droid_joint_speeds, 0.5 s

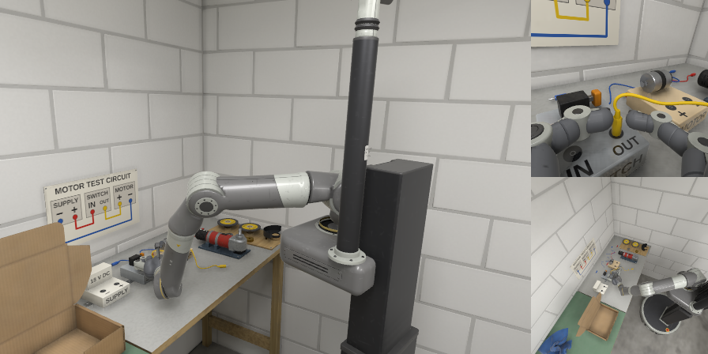R joints -56 85 -23 83 96 -70 102, 743 247 934, 95 -31 -9, -31 -95 1, 13, tips 0 -19 158, 30 124 158, 0 17 160, -30 121 160. Torso joints 919. Base. Camera -461 848 1561, 69 -69 -22, -71 -71 3

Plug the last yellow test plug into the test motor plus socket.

[-0.18, -0.13, 0.04, 0.26, 0.12, -0.10, 0.10, 0.91, 0.000, 0.000, 0.000, 0.000, 0.000, 0.000, 0.000, -0.002, 0.000, 0.000, -0.001, 0.001, 0.000, 0.000, 0.000, 0.000]
